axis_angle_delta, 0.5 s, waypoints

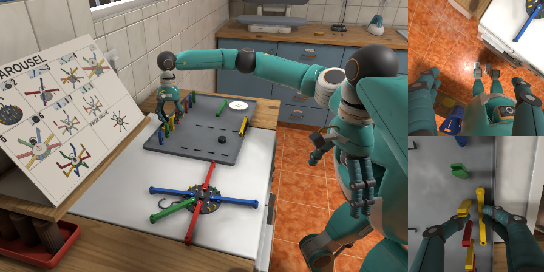R 584 -510 37, 2 4 -100, 84 -54 0, 21, tips 0 -19 145, 12 18 147, -12 19 147. L 346 136 206, 0 0 -100, 0 -100 0, 126, tips 0 75 145, 12 -74 147, -12 -74 147. Base. Camera 707 483 589, -22 -82 -54, -97 26 -1

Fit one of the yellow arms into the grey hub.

right position: 0.4 -0.2 -0.8; rotation: 0.87 0.48 0.13 0.2; gripper: 2.0; thumb: 0.0 0.0 0.0; index: 0.0 0.0 0.0; middle: 0.0 0.0 0.0
base: 0.0 0.0 0.0
